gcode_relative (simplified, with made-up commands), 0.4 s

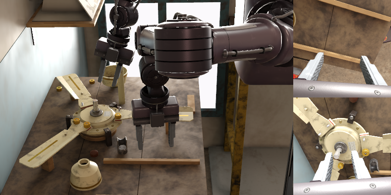R 504 -128 164, 28 12 -95, -95 14 -27, 34. L 346 168 143, 0 -1 -100, -98 -18 0, 67. Base. Camera 290 1168 861, 6 -86 -50, -100 -6 -3

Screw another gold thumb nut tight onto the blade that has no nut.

T1 G91 G1 X-34.1 Y-90.7 Z20.1 A-0.9 B-15.8 C11.4 S33.6
T2 G91 G1 X-0.1 Y-0.4 Z0.1
